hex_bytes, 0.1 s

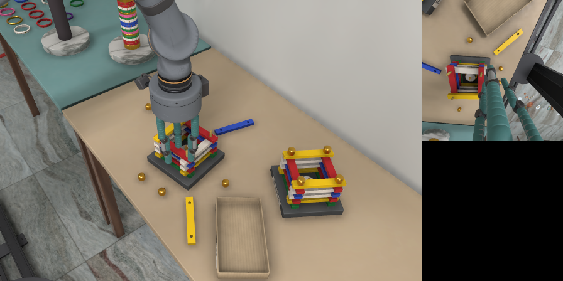R -50 623 546, 1 100 0, 13 0 -99, 43. Camera 760, 3 73 68, 100 -4 0

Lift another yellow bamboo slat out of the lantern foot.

7CA6D37F37FE7F68B8A91
